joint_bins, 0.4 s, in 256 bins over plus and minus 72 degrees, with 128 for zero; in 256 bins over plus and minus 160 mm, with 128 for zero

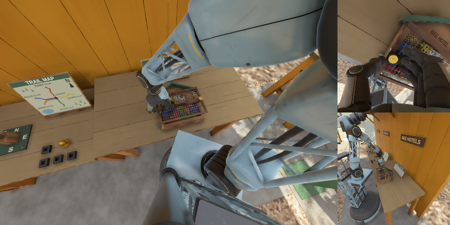R joints -60 9 3 132 -6 39 93, 276 388 149, 5 -2 -100, 90 -44 6, 41, tips 0 -34 176, 30 30 178, 0 30 178, -30 29 178. Torso joints 452. Base. Camera -3 224 760, 39 14 -91, 34 -94 0

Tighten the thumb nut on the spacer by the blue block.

137 127 136 130 127 125 66 67 128 128 128 128 128 128 128 128 128 128 129 128 128 128 128 128
